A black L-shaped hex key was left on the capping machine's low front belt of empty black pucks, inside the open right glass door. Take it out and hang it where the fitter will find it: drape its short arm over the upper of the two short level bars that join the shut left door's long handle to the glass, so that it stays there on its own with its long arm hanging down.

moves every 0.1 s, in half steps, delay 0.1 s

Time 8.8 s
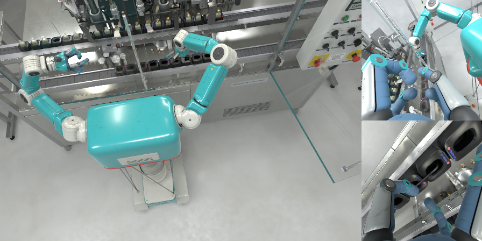C566 R489823495497597523484477596018t500484611i596500608m500515611r404500608e539745433 L387739430593522529534476409006t500500623i519500591m500480591r481500591e301789416

hold
hold
hold
hold
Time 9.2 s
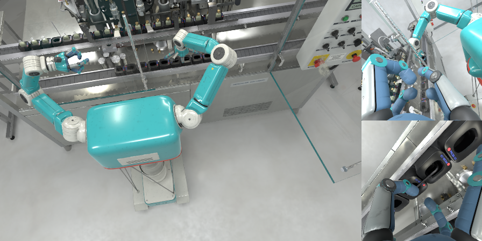C566 R489824496497597522485478596018t500484611i596500608m500515611r404500608e539748436 L387739430593522529534476409006t500500623i519500591m500480591r481500591e301789416

hold
R501494496
hold
hold
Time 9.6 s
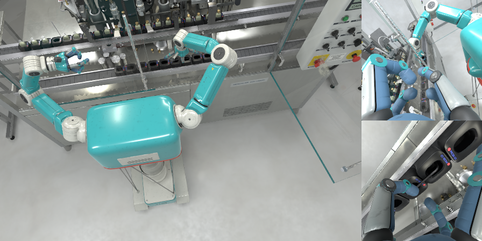C566 R489824496497597522485477596018t500484611i596500608m500515611r404500608e540748435 L387739430593522529534476409006t500500623i519500591m500480591r481500591e301789416

hold
hold
R499496498 L499502498
Re503510497 L499510498e494510494
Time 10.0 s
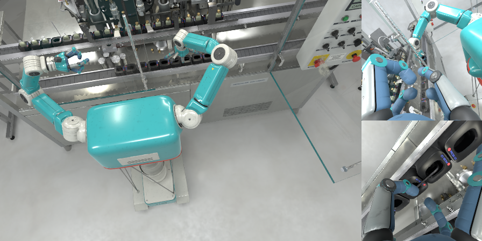C566 R489824495497597522485477596018t500484611i596500608m500515611r404500608e540748435 L387739430593522529534476409006t500500623i519500591m500480591r481500591e301789416

Re505520494 L499520498e493518492
R502496499e504524492 L501526497e494526495
Re504524492 L502528499e496530499
Re504528492 L500532500e496534499
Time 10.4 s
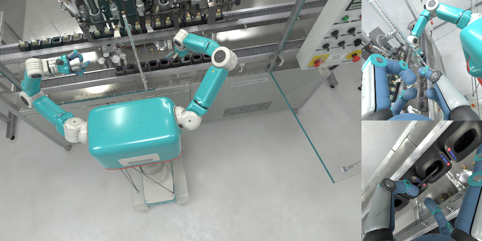C566 R489824496497597522485477596018t500484611i596500608m500515611r404500608e540751434 L387744430593522529534476409006t500500623i519500591m500480591r481500591e300793415

Re504530492 L499536498e496536499
Re505532494 L501536497e496536499
Re503530495 L501532497e496532499
R499498498e501526497 L501528497e498530501
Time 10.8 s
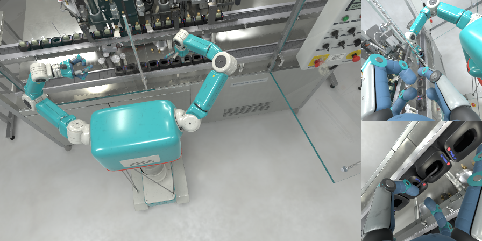C566 R489823495497597522485477596018t500484611i596500608m500515611r404500608e541758433 L387752430593522529534476409006t500500623i519500591m500480591r481500591e299801415

Re501522497 L499522498e498524501
L499516496
Re500508500 L501508496e497510497
hold
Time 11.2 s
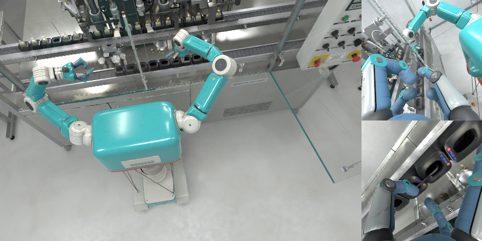C566 R489823495497597522485477596018t500484611i596500608m500515611r404500608e541762432 L387757430593522529534476409006t500500623i519500591m500480591r481500591e298806415

hold
hold
hold
R501514504498498501500
R501530510496498499500
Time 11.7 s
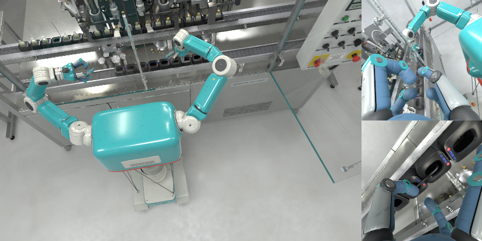C566 R489823495497597522485477596018t500484611i596500608m500515611r404500608e541763432 L387757429593522529534476409006t500500623i519500591m500480591r481500591e298806414

R500534513496500499500
R498532513496500499500
R500526506
R500520500
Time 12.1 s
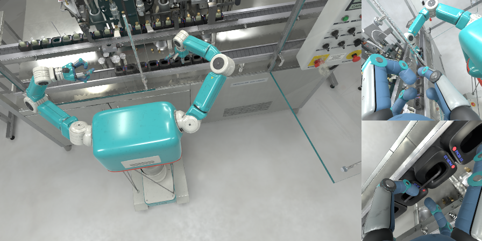C566 R489830498497598519484481597018t500484611i596500608m500515611r404500608e539765436 L387757430593522529534476409006t500500623i519500591m500480591r481500591e298806414

R499514498
R499512498
R501508497
R502506499
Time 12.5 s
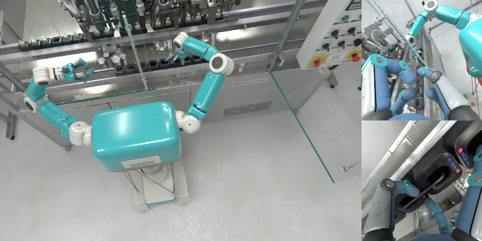C566 R488834498497598519484481597016t500486609i596500608m500515611r404500608e539765437 L387757429593522529534476409006t500500623i519500591m500480591r481500591e298806414

Rt500498503
Rt500501503m500496500
Rt500502503m500495500
Rt500502503m500495500
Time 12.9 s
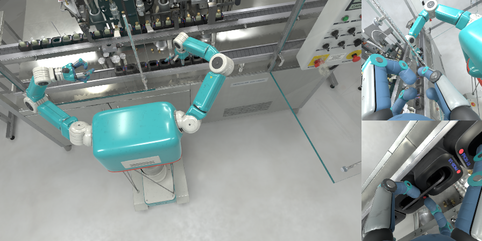C566 R488834498497598519484481597014t500487609i596500608m500515611r404500608e539765437 L387757429593522529534476409006t500500623i519500591m500480591r481500591e298806414

Rt500502503m500495500
Rt500502502m500495500
Rt500502502m500495500
Rt500503502m500494500
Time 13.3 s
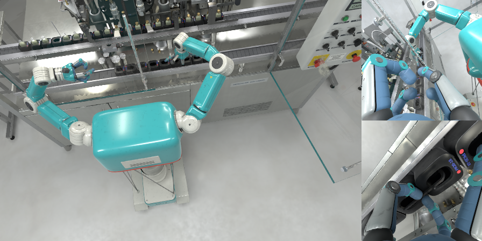C566 R488834498497598519484481597003t500492609i596500608m500509612r404500608e539765437 L387757429593522529534476409006t500500623i519500591m500480591r481500591e298806414

Rt500499501i499500501m500497498r501500501
Rt500501499i496500503m500494495r504500503
Rt500501498i495500504r505500504
Ri495500504m500495496r505500504
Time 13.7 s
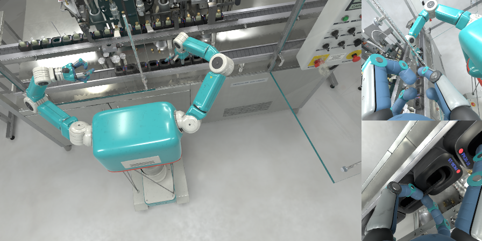C566 R488834498497598519484481597001t500493610i596500609m500507612r404500609e539765437 L387757429593522529534476409006t500500623i519500591m500480591r481500591e298806414

Ri495500504m500496497r505500504
Ri495500504r505500504
Ri494500504r506500504
Rr506500504
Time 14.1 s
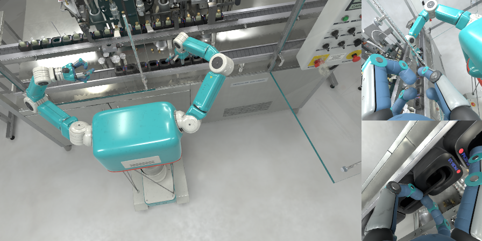C566 R488834498497598519484481597001t500493609i590500613m500507611r411500614e539765437 L387757429593522529534476409006t500500623i519500591m500480591r481500591e298806414

Ri494500504r506500504
Ri494500504r506500503
hold
R502500499
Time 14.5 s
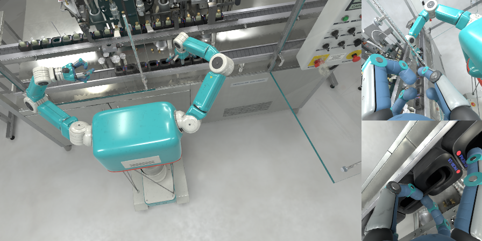C566 R488834498497598519484481597001t500493609i588500615m500507611r417500618e539766437 L387757429593522529534476409006t500500623i519500591m500480591r481500591e298806414

R502498499i494500503r502500501
R501496497
R501494497
Ri497500502m500499500r500500501
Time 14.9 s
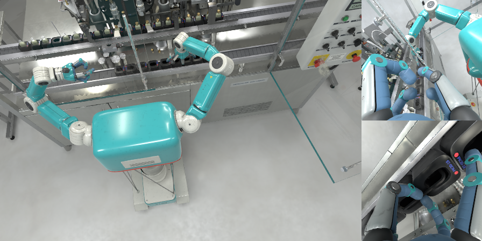C566 R488834498497598519484481597000t500493610i585500616m500507610r419500619e539765437 L387757430593522529534476409006t500500623i519500591m500480591r481500591e298806414

Rr499500500
Ri499500501r498500499
hold
R502490499
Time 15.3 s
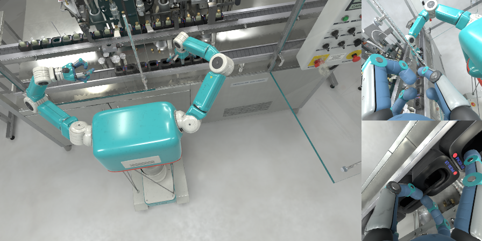C566 R489834498497598519484481597001t500493610i585500617m500507611r418500619e539765436 L387757429593522529534476409006t500500623i519500591m500480591r481500591e298806414

R500480500
R499468498
R499460498t500503498r499500499
R499456498
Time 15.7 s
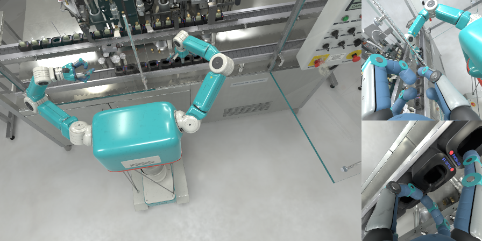C566 R489830498497598519484481597001t500493610i584500617m500507611r417500618e539764436 L387757430593522529534476409006t500500623i519500591m500480591r481500591e298806414

R499460498
R499476498m500498499
Rr501500501
Ri499500501m500497499
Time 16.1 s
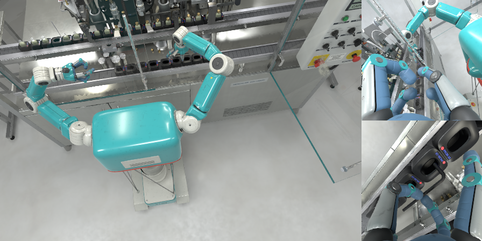C566 R489823498497598519484481597000t500493610i584500617m500507611r416500617e538762434 L387757429593522529534476409006t500500623i519500591m500480591r481500591e298806414

Rt500503497
R499494498501500502500i498500501r502500501
R495480489500502508500
R489462478501504516500i498500501 L502496499
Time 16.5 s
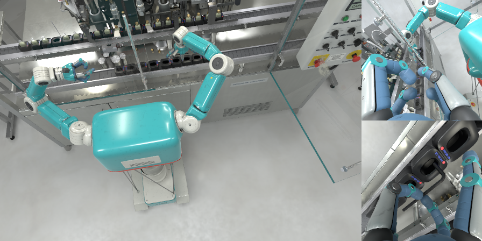C566 R488823498497598519484481597000t500493610i583500618m500507611r417500618e538762434 L387757429593522529534476409006t500500623i519500591m500480591r481500591e298806414

R483442466500506525500t500504497r501500501 L507490502503496501500
R476428457499508532500i499500501e540504468 L515482508505490503500
R474422456500508534500i499500501r501500501 L523474514508486504500
R476424455501508535500r502500501 L529470518508482506500
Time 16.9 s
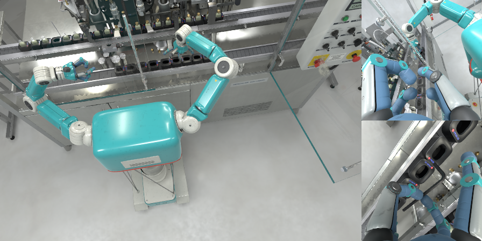C566 R484812492480596520492479597000t500493610i581500619m500507611r418500619e545762429 L388756431592522532537478410006t500500623i519500591m500480591r481500591e298803414

R475424455499508536500i499500501 L531466520508480506500
R473422454499508536500 L533466519509480503500
R474422456501510535500 L532466521509480503500
R474424456500510534500i501500499 L530466522510482505500
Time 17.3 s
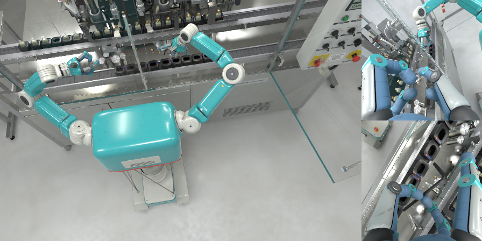C566 R478795482457588521504478598000t500493610i581500620m500507611r420500620e552763422 L395749436586523546550485415006t500500623i519500591m500480591r481500591e301790415

R474424456500508534500 L532466521510482505500
R474426456501508535500 L533468519510480505500
R474424456501508535500i499500500 L531466520510480505500
R475424453499508536500 L531466520510480505500
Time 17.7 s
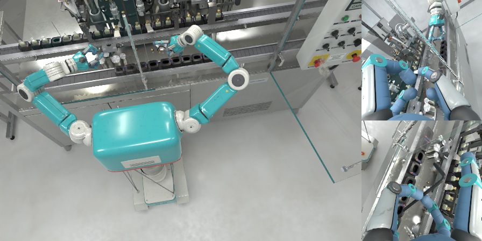C566 R472781474440576525515480597000t500493610i581500619m500507611r420500620e557764416 L401743440578523558561492421006t500500623i519500591m500480591r481500591e306778416

R474424456499508536500 L532466521508480506500
R472426456500508534500 L532466521508482506500
R470426459500510534500 L532466521510482505500
R467426460500508534500 L531466520510480505500
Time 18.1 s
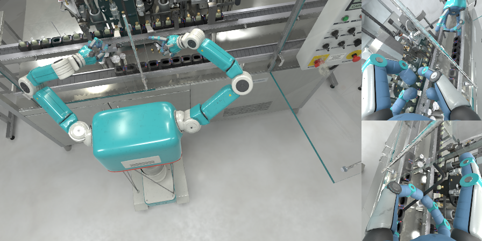C566 R466763464422555530527486595000t500493610i580500620m500507611r420500620e560765411 L408736446567522571573501432006t500500623i519500591m500480591r481500591e315766418

R459430471500508534500e496496499 L533466519509480503500
R452436481501508531500e487488506 L531468520509482503500
R453452496501506523500 L524476518508486504500
R461466504500504515500 L516482510505490503500
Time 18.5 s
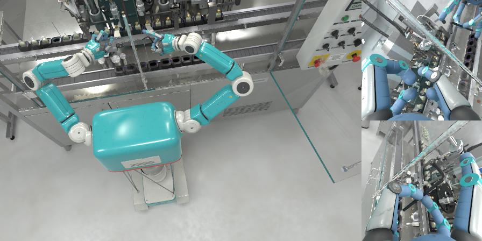C566 R457747457413535535535494593000t500493610i580500620m500507611r420500620e559764410 L415729451555519581582508443006t500500623i519500591m500480591r481500591e325757419

R478482505500502508500 L508490504503494501500
hold
hold
hold
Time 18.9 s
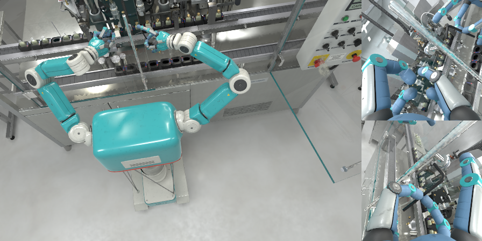C566 R451743458411528536537497593000t500493610i580500620m500507611r420500620e557761411 L417727453550518585584510447006t500500623i519500591m500480591r481500591e329754419

L499496498
hold
R497492503497498499500
R488480514493498498500
R479474519493498498500 L506498505
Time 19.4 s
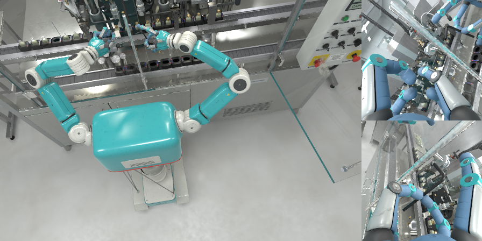C566 R451742459411529535536498593000t500493610i580500620m500507611r420500620e556761412 L417727453551518584584510447006t500500623i519500591m500480591r481500591e329754419

R473476515 L519496515
R468484506 L532496521
R466496498500500500500 L534496523
R467504494 L530496522
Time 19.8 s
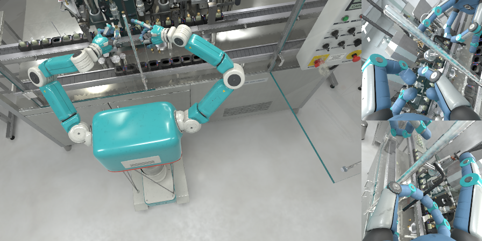C566 R444738462411531534536500593000t500493610i580500620m500507611r420500620e550756415 L422726456551518584584510447006t500500623i519500591m500480591r481500591e332753421

R473506494 L527498521
R482506495 L526500517
R490504495 L521500512
L511500507
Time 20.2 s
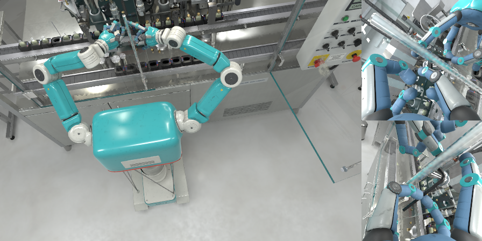C566 R439740461411531534536500593000t500493610i580500620m500507611r420500620e546754415 L428727461551518584584510447006t500500623i519500591m500480591r481500591e338753423

hold
R499498498
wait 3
L501496497
L501494496
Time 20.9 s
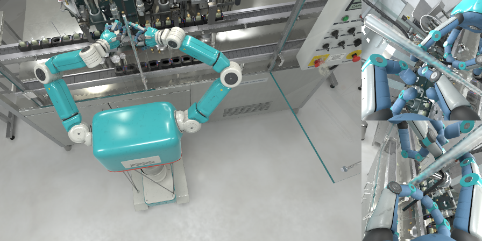C566 R439740461411531534536500593000t500493610i580500620m500507611r420500620e546753415 L429727462551518584584510447006t500500623i519500591m500480591r481500591e339753424

hold
hold
hold
L500504500
L498510501
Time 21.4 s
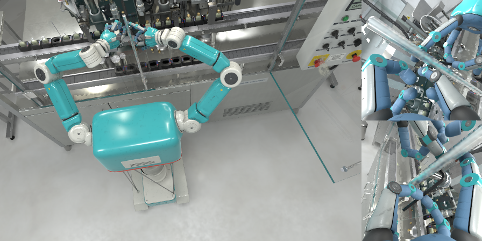C566 R439740461411531534536500593000t500493610i580500620m500507611r420500620e546753415 L429726461551518584584510447006t500500623i519500591m500480591r481500591e339753424

R497498499 L497510499
R495502497 L499504498
R495502497 L499502498
R497502497
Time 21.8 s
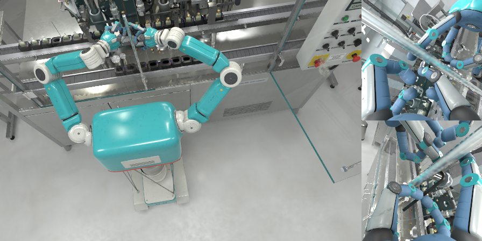C566 R438741461411531534536500593000t500493610i580500620m500507611r420500620e546753415 L428729462551518584584510447006t500500623i519500591m500480591r481500591e338754424

hold
hold
L501498497
hold
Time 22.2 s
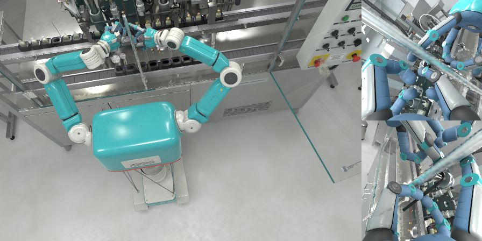C566 R438741461411531534536500593000t500493610i580500620m500507611r420500620e546753415 L428729462551518584584510447006t500500623i519500591m500480591r481500591e338754424

hold
R499496498
R497498497 L499498498
hold
R499498498t500503497i499500500
Rt500501499i499500500m500499500
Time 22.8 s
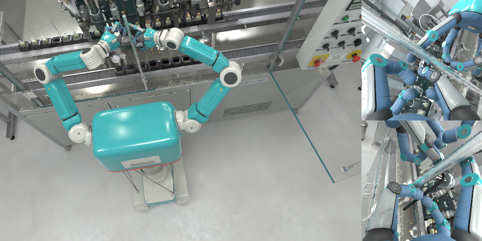C566 R437741460411531534536500593000t500493610i580500620m500507611r420500620e546753415 L428729462551518584584510447006t500500623i519500591m500480591r481500591e338754424

Rt500499500i501500500m500501500
Rt500498500i501500500m500502500
Rt500497500m500503500
hold
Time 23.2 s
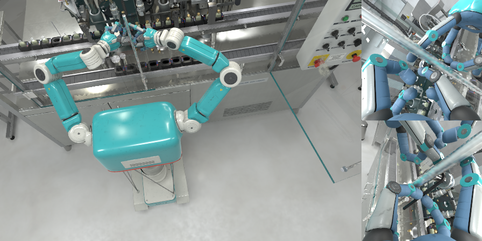C566 R437741460411531534536500593002t500492610i580500620m500508611r420500620e546753415 L428729462551518584584510447006t500500623i519500591m500480591r481500591e338754424

Ri508500495m500502500r492500495
Ri511500493r489500493
Rt500499501i511500493r489500493
R503496497i509500493r491500493
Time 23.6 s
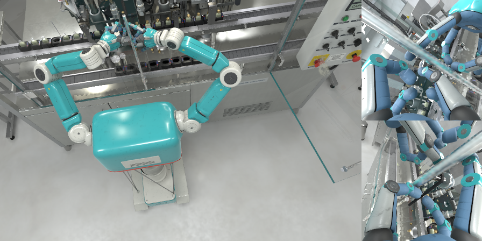C566 R437741460411531534536500593007t500490610i586500616m500510611r415500617e546753415 L428729462551518584584510447006t500500623i519500591m500480591r481500591e338754424

R505496496i506500495r493500495
R511494495i505500496r495500496
R517492493
R524490490r499500499
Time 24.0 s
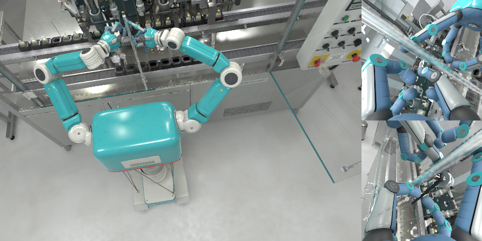C566 R439741460411531534536500593008t500489611i595500610m500510611r405500610e547754415 L428729462551518584584510447006t500500623i519500591m500480591r481500591e338754424

R531490490
R540490487
R549488483
R558488478 L499496498
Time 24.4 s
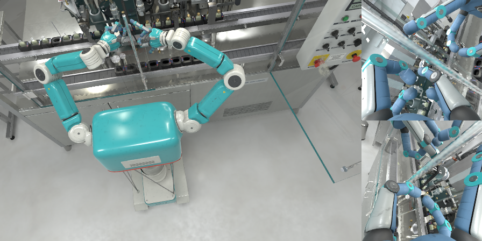C566 R445739458411531534536500593008t500489611i596500608m500510611r404500609e551756413 L428729462551518584584510447006t500500623i519500591m500480591r481500591e338754424

R563488474t500496500m500504500 L499494498
R565490473t500488500m500513500 L499494498
R557494476t500488500 L501494497
R533496485 L501494497
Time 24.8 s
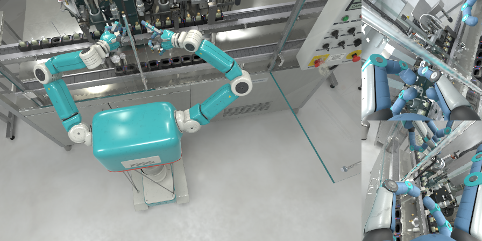C566 R459737453411531534536500593016t500485611i596500608m500514611r404500609e559762409 L428729462551518584584510447006t500500623i519500591m500480591r481500591e338754424

R511496495 L499494498
L497494499
L499492498
hold
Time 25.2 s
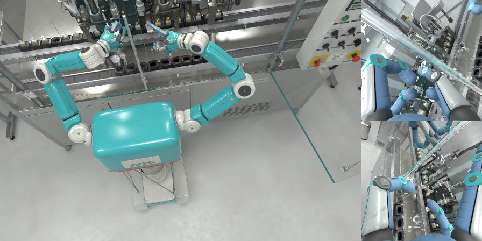C566 R463737451411531534536500593033t500477611i596500608m500523612r404500609e561765407 L428728462551518584584510447006t500500623i519500591m500480591r481500591e338754424

L499494498
L500494500
L499492498
L498490494
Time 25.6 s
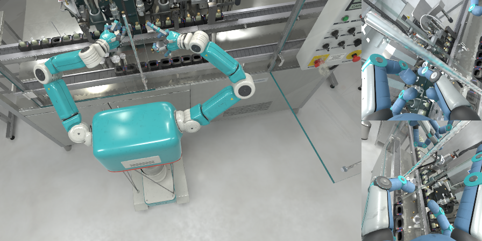C566 R463737451411531534536500593034t500476611i596500608m500523612r404500609e561765407 L428727462551518584584510447006t500500623i519500591m500480591r481500591e338753424

L493486490
L483482480
L475480468
L464484453
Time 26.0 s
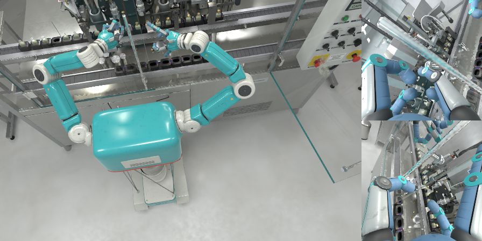C566 R463737452411531534536500593034t500476611i596500608m500523612r404500609e561765407 L426724460550518585584510447006t500500623i519500591m500480591r481500591e337752423

L453486443
L455488449
L465492461
L482496476
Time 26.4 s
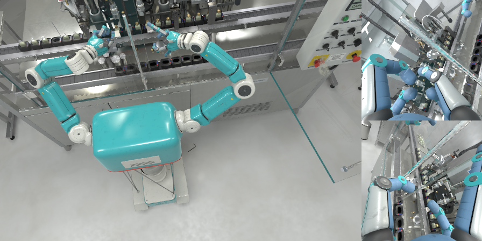C566 R463737451411531534536500593034t500476611i596500608m500523612r404500609e561765407 L417722449551517584584510447006t500500623i519500591m500480591r481500591e330751417

hold
hold
hold
hold
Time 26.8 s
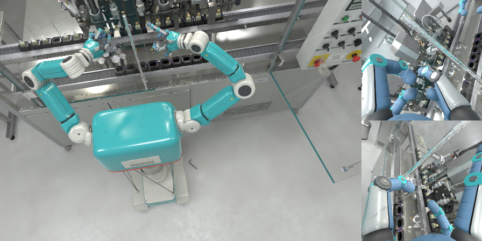C566 R463737452411531534536500593034t500476611i596500608m500523612r404500609e561765407 L415722446551518584584510447006t500500623i519500591m500480591r481500591e328751416

hold
hold
E501502
E508517
E522545
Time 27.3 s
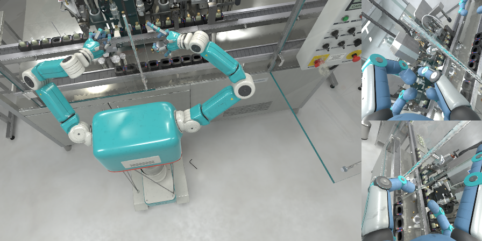C566 R463737451411531534536500593034t500476611i596500608m500523612r404500609e561765407 L415722446551518584584510447006t500500623i519500591m500480591r481500591e329751416

E538579
E553610
E562630
E565636
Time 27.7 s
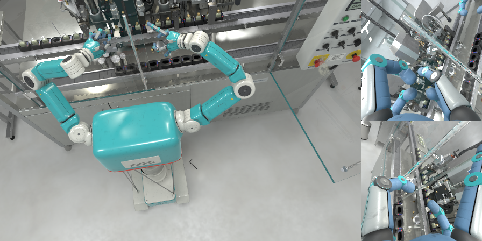C566 R463737451411531534536500593034t500476611i596500608m500523612r404500609e561765407 L415722446551518584584510447006t500500623i519500591m500480591r481500591e329751416

E561627
E550604
E533570
hold
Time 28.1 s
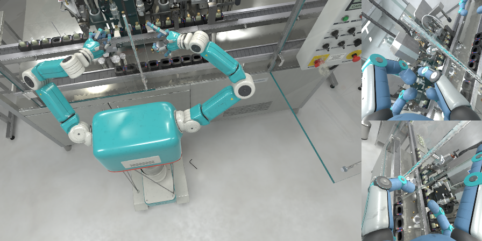C566 R463737451411531534536500593034t500476611i596500608m500523612r404500609e561765407 L415722446551518584584510447006t500500623i519500591m500480591r481500591e329751416

hold
hold
hold
hold
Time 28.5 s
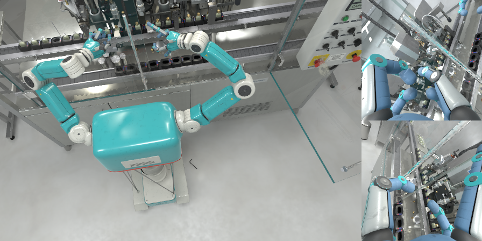C566 R463737451411531534536500593034t500476611i596500608m500523612r404500609e561765407 L415722446551518584584510447006t500500623i519500591m500480591r481500591e329751416

hold
R504496499500500502500t500502500m500499500
R524490502497502508500t500506500m500494500
R550484506495504517500
R577480512492506527500m500494500
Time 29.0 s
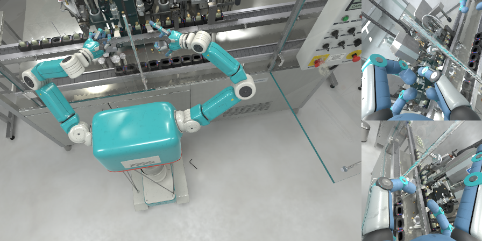C566 R465736452411529534536502593030t500479611i596500608m500522612r404500609e562766407 L415722446551518584584510447006t500500623i519500591m500480591r481500591e329751416

R597482515489506533500t500504500m500496500
R603486516489508533500t500501499m500496498r501500501
R601492516489508533500t500502500m500498500r499500500
R601500516487508532500t500501499m500497498r501500500e533568469
